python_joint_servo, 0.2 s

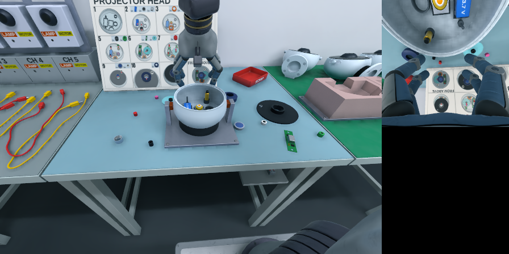R joints -21 -1 112 -11 52 -59, 758 136 862, 32 -4 -95, 7 100 -2, 76, tips 19 -46 146, 18 45 147, -18 44 147, -18 -44 146. Torso joints 95. Base. Head -4 43. Camera 317 184 1071, 73 -5 -68, -7 -100 0
arm.servo_j([-0.372, -0.009, 1.953, -0.192, 0.916, -1.035])
arm.gripper.move(0.076)
arm.move_thumb(0.019, -0.046, 0.146)
arm.move_index(0.018, 0.045, 0.147)
arm.move_middle(-0.018, 0.044, 0.147)
arm.move_ring(-0.018, -0.044, 0.146)
torso.move(0.095)
base.move(0.000, 0.000, 0.000)
head.move(-0.068, 0.752)

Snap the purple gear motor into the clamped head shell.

arm.servo_j([-0.328, 0.104, 1.874, -0.079, 0.970, -1.286])
arm.gripper.move(0.074)
arm.move_thumb(0.019, -0.045, 0.146)
head.move(-0.070, 0.752)
